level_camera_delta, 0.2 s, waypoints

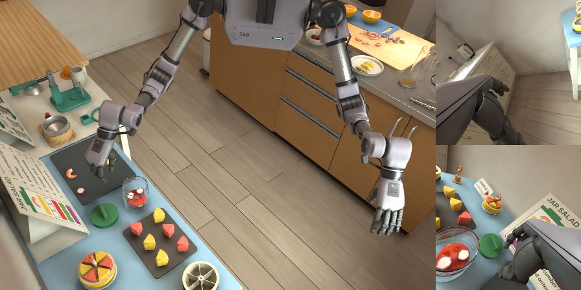R -344 1002 836, 0 100 -1, -40 0 -92, 20, tips 15 22 124, 23 71 126, 5 43 73, -11 40 66, -27 37 59. L 533 969 670, 0 100 0, 15 0 99, 96, tips 15 12 123, 26 -105 124, 5 -106 125, -16 -106 122, -40 -102 103. Base. Camera 1144, 3 71 70, 100 -4 0

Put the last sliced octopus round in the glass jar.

R460516511500526500501t500500500i500500500m500500500r500500500l500500500 L500500500500500500500
